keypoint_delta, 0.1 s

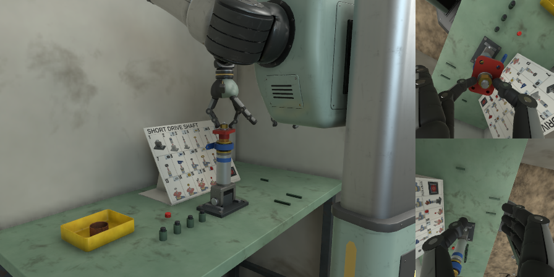R 302 144 1264, 0 100 0, 90 0 -43, 63, tips 0 -41 144, 23 40 146, 0 40 146, -23 39 147. L 56 126 1095, 1 100 -2, -98 1 20, 28, tips 0 24 144, 23 -100 131, 0 -22 146, -23 -99 132. Base. Camera 423, 0 16 99, 100 0 0

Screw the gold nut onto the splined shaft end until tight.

R500500500496500502504500498t500500500i500500500m500500500r500500500 L499500501501499476500500522t500500500i500496497m500501500r500496496 B500500500
